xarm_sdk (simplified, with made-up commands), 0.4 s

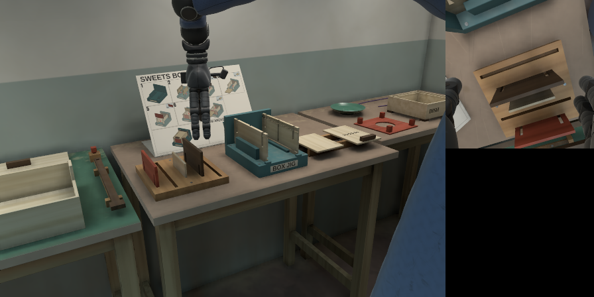R 933 -28 159, -1 -1 -100, -91 41 0, 152, tips 0 -91 177, 15 89 178, -15 89 179. Base. Camera -27 364 467, 84 -40 -35, -44 -90 -4
arm.set_servo_cartesian([932.7, -28.2, 158.8, 179.8, -0.5, -113.9])
arm.set_gripper_position(850)
arm.move_thumb(0.0, -90.5, 177.5)
arm.move_index(15.2, 89.5, 178.2)
arm.move_middle(-15.2, 88.7, 178.5)
base.move(0.0, 0.0, 0.0)

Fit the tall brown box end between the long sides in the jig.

arm.set_servo_cartesian([935.1, 14.4, 122.4, 179.7, 0.4, -95.8])
arm.set_gripper_position(848)
arm.move_thumb(0.0, -92.5, 176.8)
arm.move_index(15.2, 90.2, 177.8)
arm.move_middle(-15.2, 90.1, 177.8)
